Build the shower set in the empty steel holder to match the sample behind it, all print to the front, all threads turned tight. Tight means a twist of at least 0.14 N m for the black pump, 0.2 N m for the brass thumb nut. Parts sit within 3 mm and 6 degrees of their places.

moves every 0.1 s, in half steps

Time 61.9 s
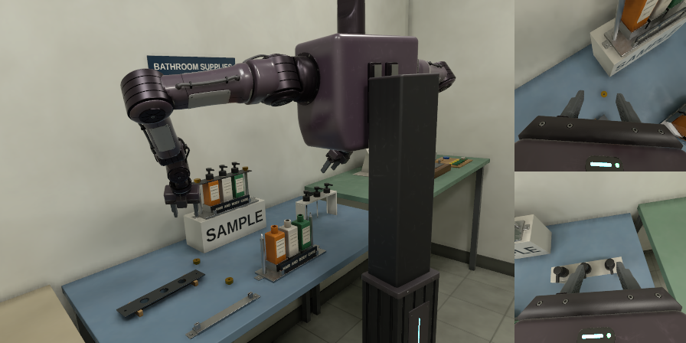C512 R575583621461577551579500561060e666490564 L432593526494586551600505503060e443491429

L479516431486534499500e509496482
L477512427488534499500
L477504425491534498500
L478498423491536498500
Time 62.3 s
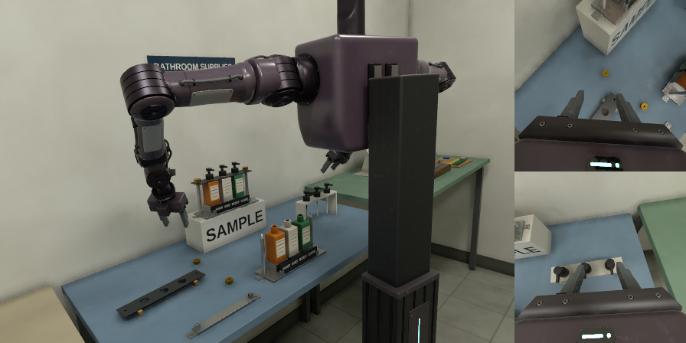C512 R575582621461577551579500561060e666490564 L426595510507590543597503477060e446489423

L478492426492536497500e505488486
L478484430495534496500e504486491
L481478435498530496500
L484474442500528497500
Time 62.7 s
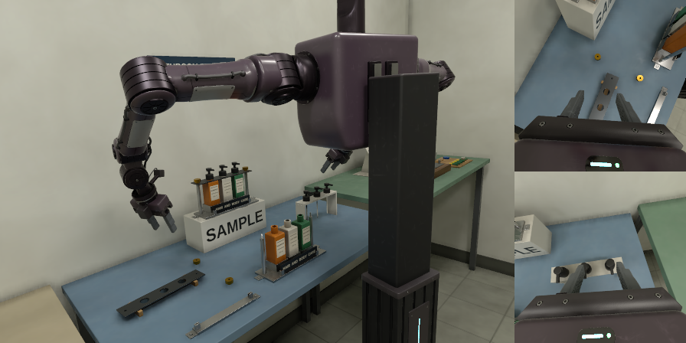C512 R575582621461577551579500561060e665489564 L422592497518591538590500456060e448486420

L488472450501528496500
L489468459502526497500
L490470467502522497500
L492472474504518498500
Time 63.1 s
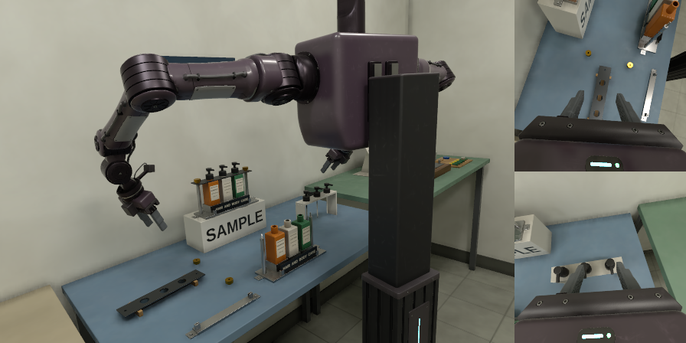C512 R575582621461577551579500561060e665489564 L419585487529589535579499438060e448485418

L496476482504516498500
L498480486502512497500
L500486490501508498500
L501492496
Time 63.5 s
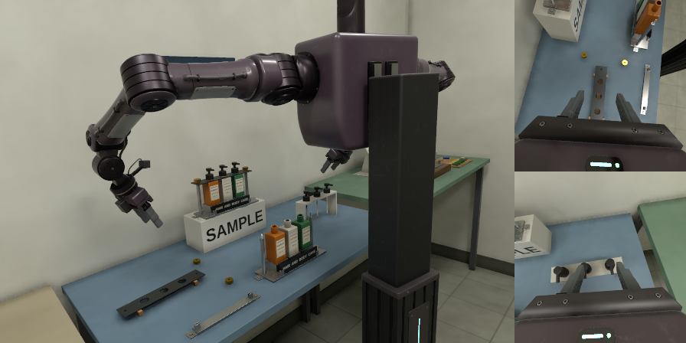C512 R575582621461577551579500561060e665489564 L418581485532588534573500432060e448485418

Re499500504 L501496498500502500500e491440526
Le489442524
hold
hold
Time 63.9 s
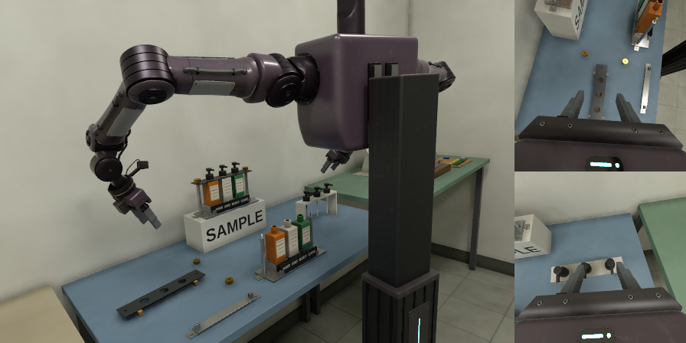C512 R575583621461577551579500561060e666490564 L417581483532588535574500433060e448481419

L510520510500504500518
L508550509
L504574501
L501586498
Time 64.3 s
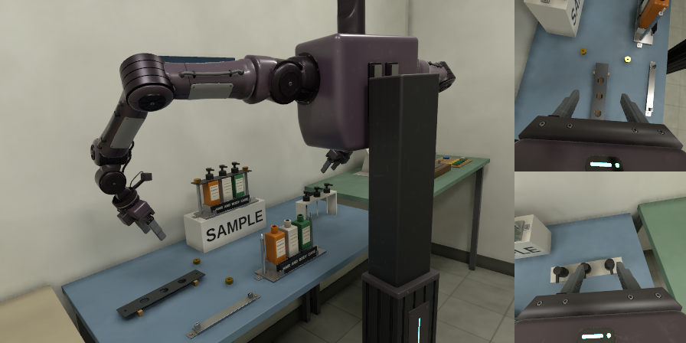C512 R575583621461577551579500561060e666490564 L417593485532588534573500432078e446485423

L504580495500500500500
L504566495e495556519
L504558498e495538524
L503564502e491536531
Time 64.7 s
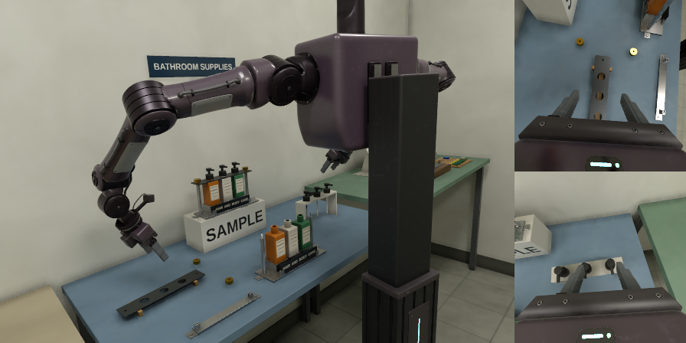C512 R575582620461577551579500561060e666490564 L417607484533588534573499432078e445497427

L503576500e490542540
L501568498e495540536
L502552497e498532529
L502530497
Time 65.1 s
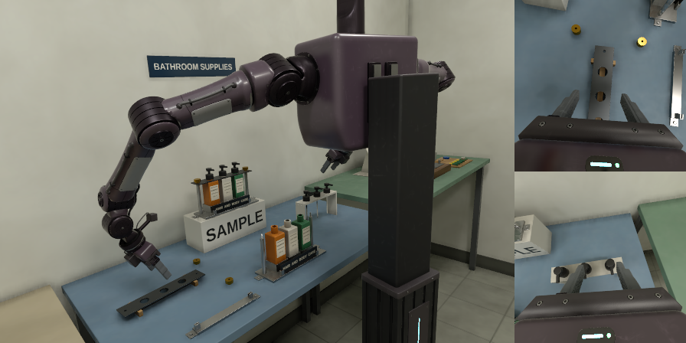C512 R575582621461577551579500561060e666490564 L418622485533588534573499432078e444505434

hold
hold
hold
L507520498
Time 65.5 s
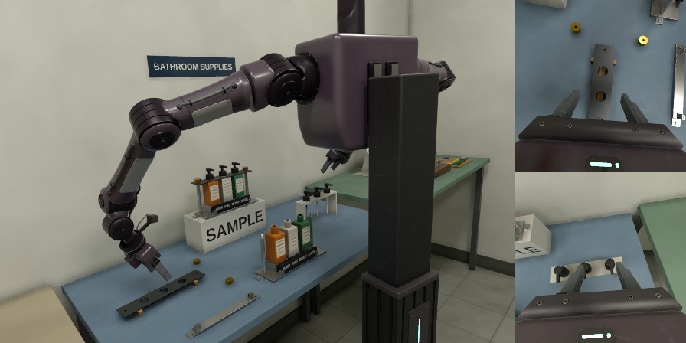C512 R575582621461577551579500561060e666490564 L417623485532588534573500432078e444506435

L510542500500502500500
L510552500
L507554500
L506548499
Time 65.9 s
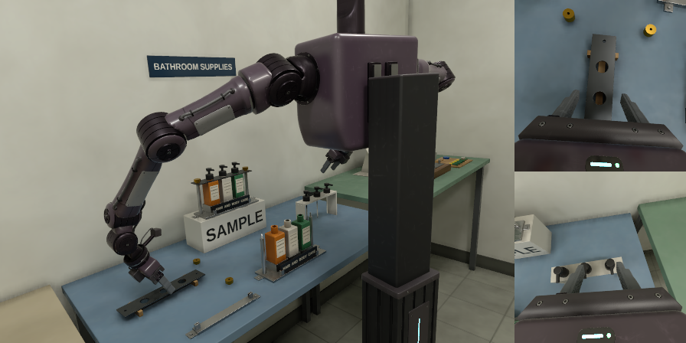C512 R575582621461577551579500561060e666490564 L419635485533588534572499431078e445514440

L504534498e502522527
L501516498
hold
hold
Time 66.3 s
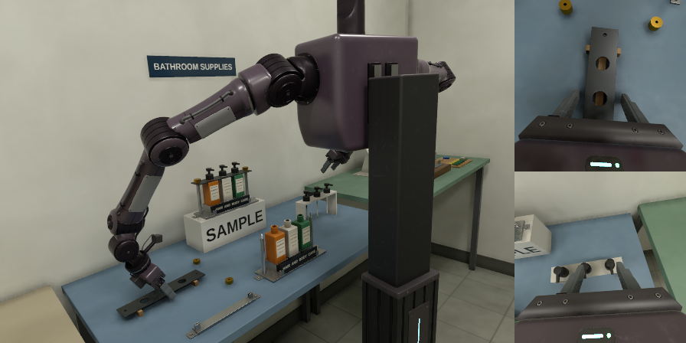C512 R575582621461577551579500561060e666490564 L419638485533588534572499431078e445517444

L503498500502500501471
hold
L501498498
hold
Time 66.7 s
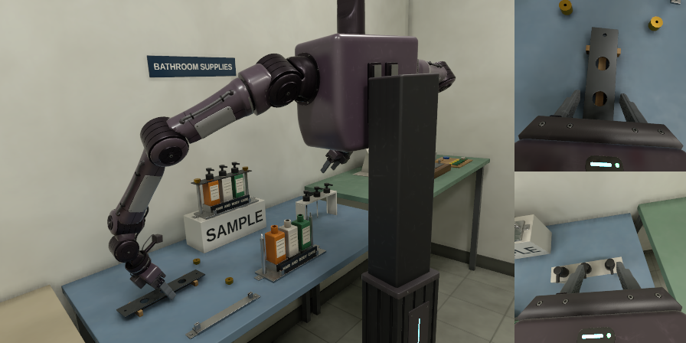C512 R575582621461577551579500561060e666490564 L419638485533588534572500431073e445517443

hold
hold
hold
hold
L503498500500500500494
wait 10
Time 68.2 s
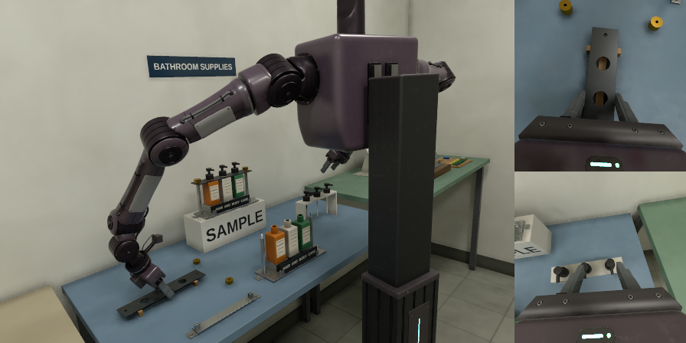C512 R575582621461577551579500561060e666490564 L419638485533588534572500431053e445517443

L502470501
L506442502e485446474
L530430510499502502500e489432459
L563432523
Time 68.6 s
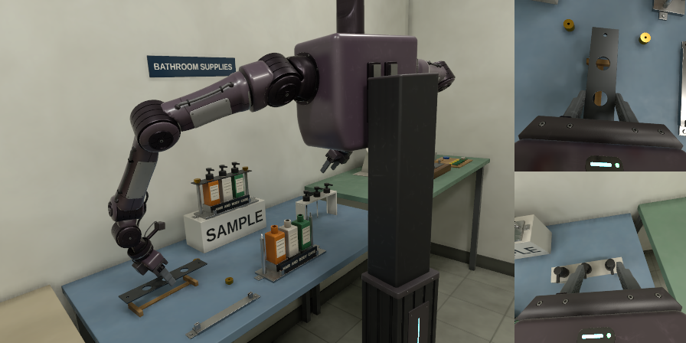C512 R575582621461577551579500561060e666490564 L423627487532589534572500431053e443507437

L583436530
L589442535501502498500
L592448537
L591448539501502498500
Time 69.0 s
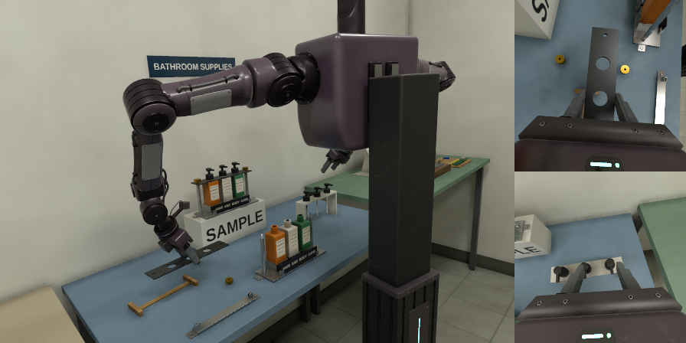C512 R575582621461577551579500561060e666490564 L442615494533589533571500430053e444496428

L591448536501504498500
L589448535
L590448533
L591448536500502500500
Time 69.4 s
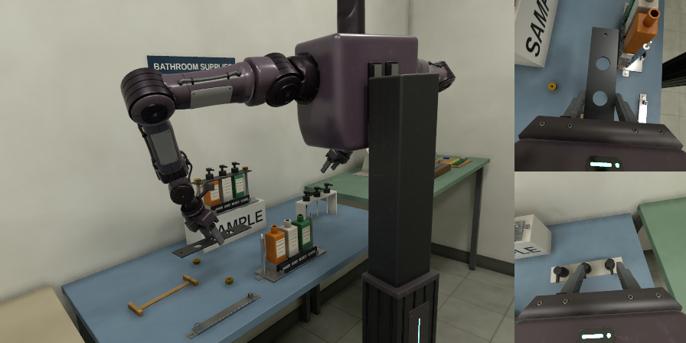C512 R575582621461577551579500561060e666490564 L462604502533588533570500429053e445491424

L592452537
L592456537501502498500
L595464537501502498500
L599472538
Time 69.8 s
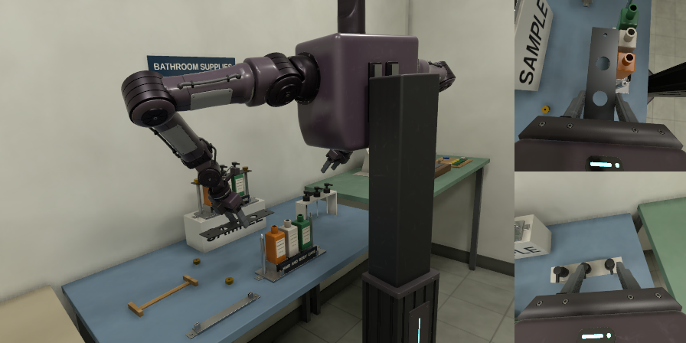C512 R575582621461577551579500561060e666490564 L482596511534588532569500428053e445493426

L600482541500504500500
L600490541
L599496538501502498500
L599500538501502498500
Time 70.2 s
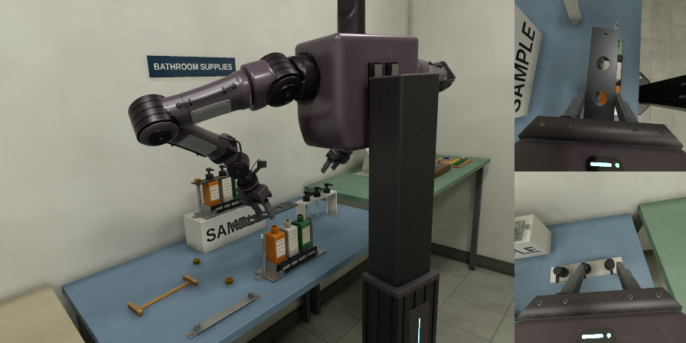C512 R575583621461577551579500561060e666490564 L504594520535588532568500427053e443504437

L595508537e502564580
L586516533500502500500
L559528522
L531534509
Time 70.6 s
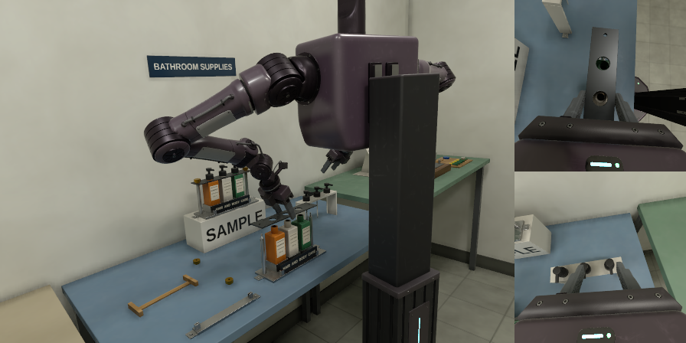C512 R575583621461577551579500561060e666490564 L519598527535588531567500426053e444517452

L508522499
hold
L498498496
hold
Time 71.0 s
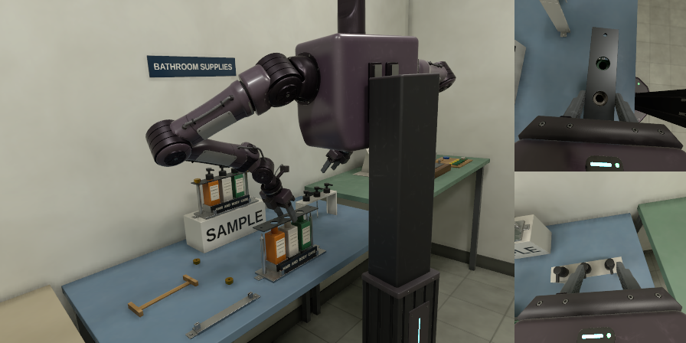C512 R575582621461576551579500561060e666490564 L520601527535588531567500426053e445519452

hold
hold
hold
L497500498
hold
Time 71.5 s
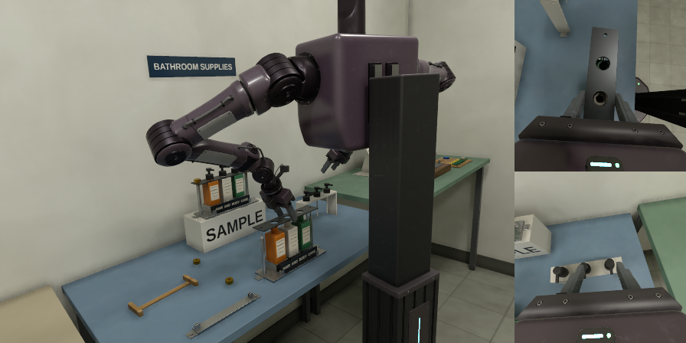C512 R575583621461577551579500561060e666490564 L520601527535588531567500426053e445519452

L498498496
hold
hold
L502508497
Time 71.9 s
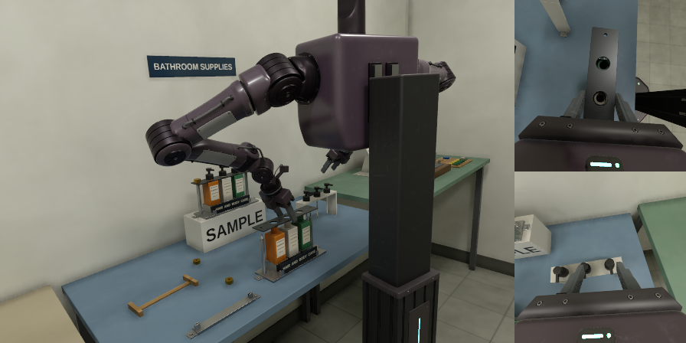C512 R575583621461577551579500561060e666490564 L520601527535588531567500426053e445519452

L501516496501502498500
L501516496
L500510497
hold
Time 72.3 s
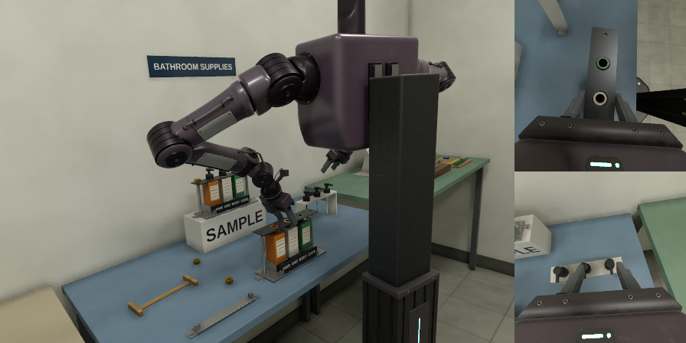C512 R575583621461577551579500561060e666490564 L520605527536588531566500425053e446520452

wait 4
L501500496
hold
hold
hold
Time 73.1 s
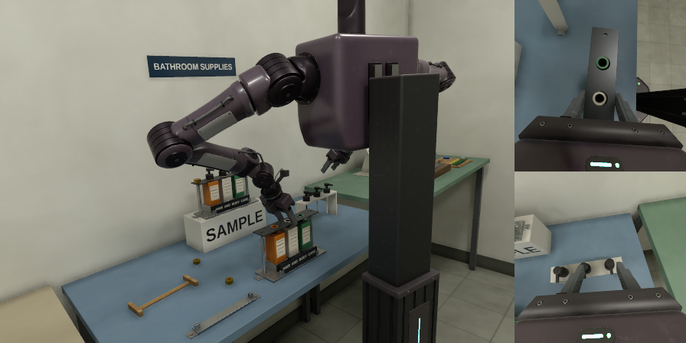C512 R575583621461577551579500561060e666490564 L520605526536588531566500425053e446520452

L500498497501500498500
L498498499501498498500
L498502499501498498500
L498506499
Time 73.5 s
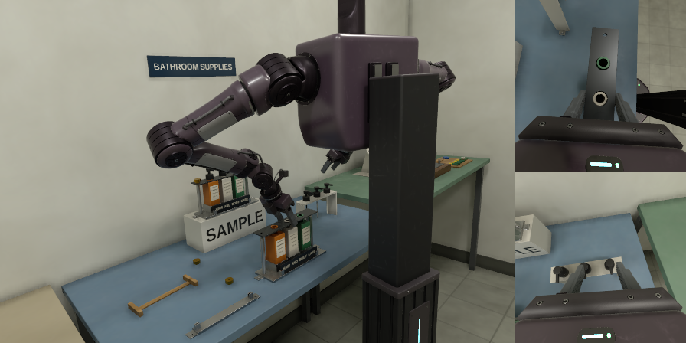C512 R575583621461577551579500561060e666490564 L520605527537587532567499426053e446520451

L500510497
L500512497
L500514497
L500514497
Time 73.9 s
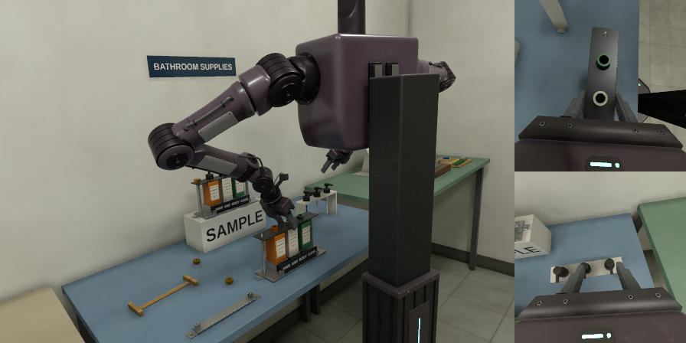C512 R575583621461577551579500561060e666490564 L520608526537587532567499426053e446521451

L500510497
hold
hold
L500500497501500498516
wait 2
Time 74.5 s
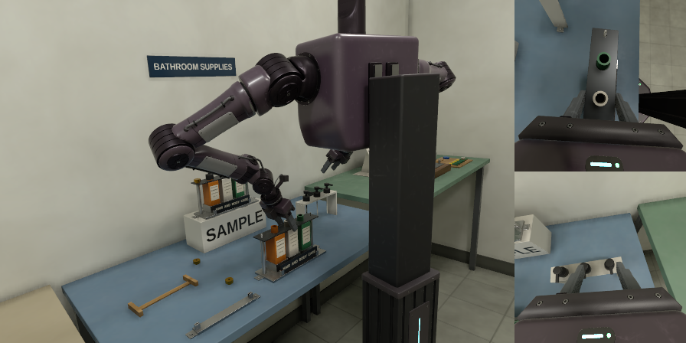C512 R575583621461577551579500561060e666490564 L520609527537587532567500426053e446522451

hold
hold
hold
hold
hold
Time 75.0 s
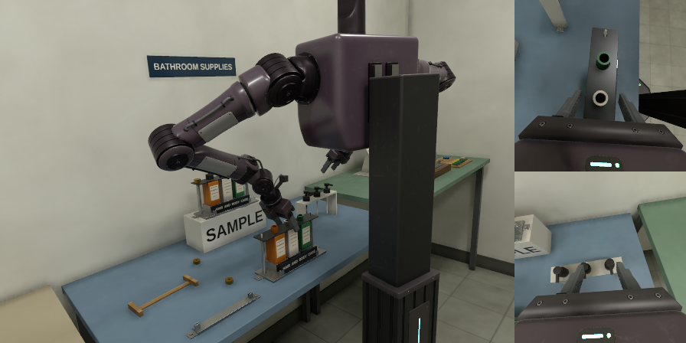C512 R575583621461577551579500561060e666490564 L520609526537587533567499426069e446521451

R503498500 L501472498
R506496499 L496444499500498500490
L474432505501488498500
L448436508503478500500
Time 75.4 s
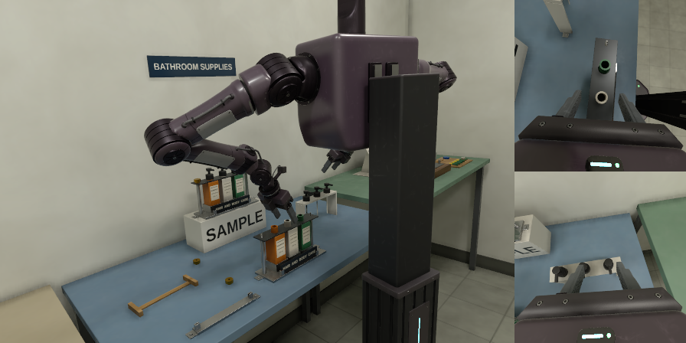C512 R576582621461577551579500561060e666490563 L518600527536587534570499428069e444517449

L422448514504468498500
L404462517505458496500
L395470519508454496500
L395470519508456496500
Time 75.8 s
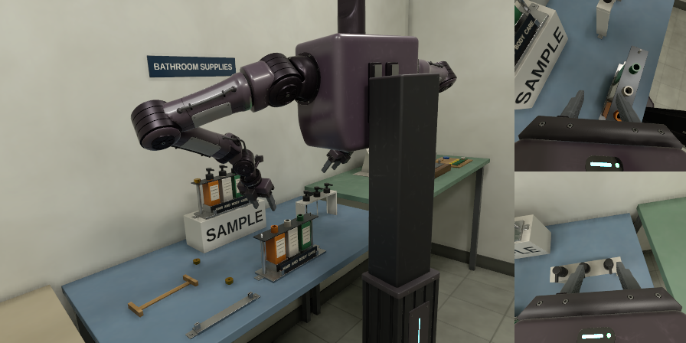C512 R576582621461577551579500561060e666490563 L501591530527585545585500448059e443506438

L394470520507456498500
L394472520507454498500
L393476519507454498500
L391480518508454499500
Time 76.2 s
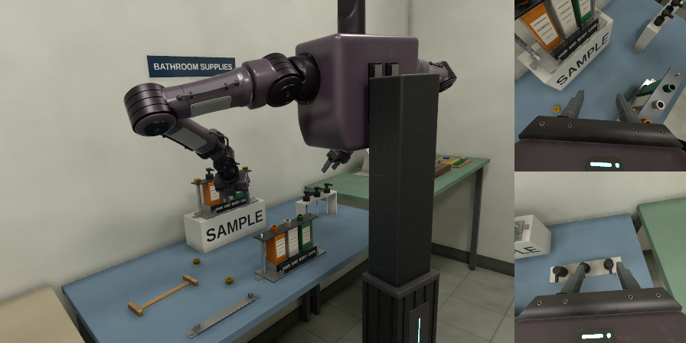C512 R576582621461577551579500561060e666490563 L478585535512582556598499480059e443498431

L391486518507454500500
L389492517507454500500
L394494515507454500500
L402496513506458502500
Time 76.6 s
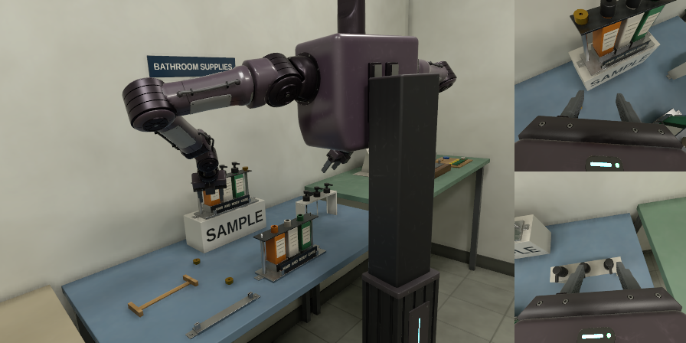C512 R576582621461577551579500561060e666490563 L451583540489579561598499519059e443496429

L422498511506466502500
L445498506504476501500
L474498501502488501500
hold
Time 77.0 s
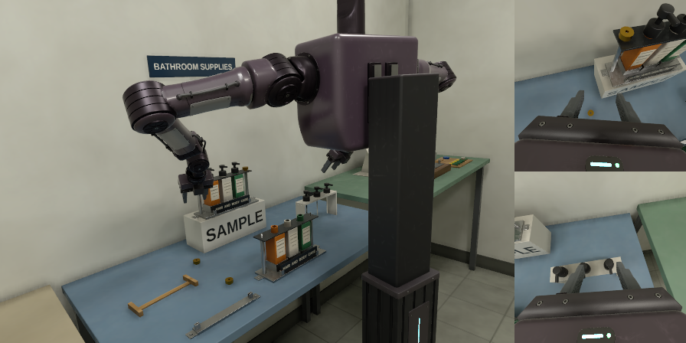C512 R576582621461577551579500561060e666490563 L438582542477577560593499537059e443497431

hold
hold
L501500498
hold
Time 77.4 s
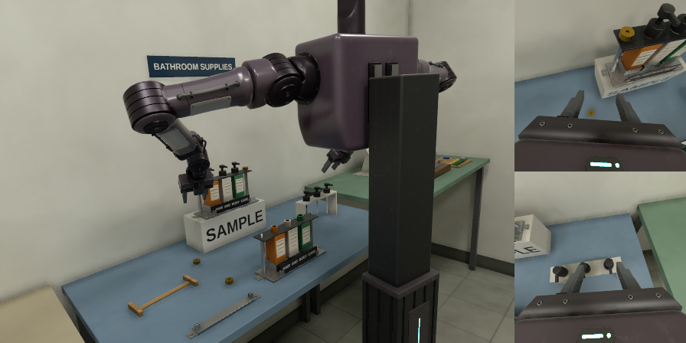C512 R576582621461577551579500561060e666490563 L438582542477577560593499537059e443497431

R507500488
R517498471
R528498453
R533498440
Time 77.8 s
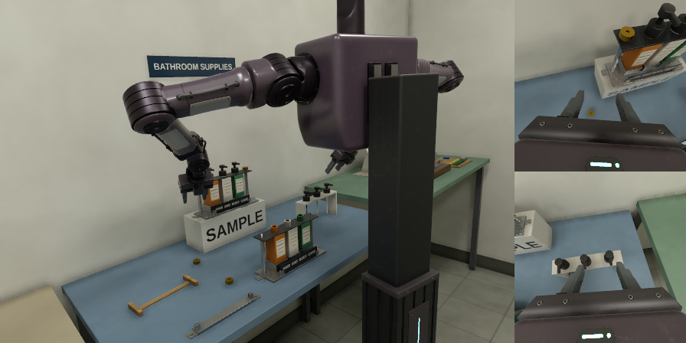C512 R580582614461577551579500561060e670490559 L438583542477577560593499537059e443497431

R532500441
R527500455
R516500472
hold
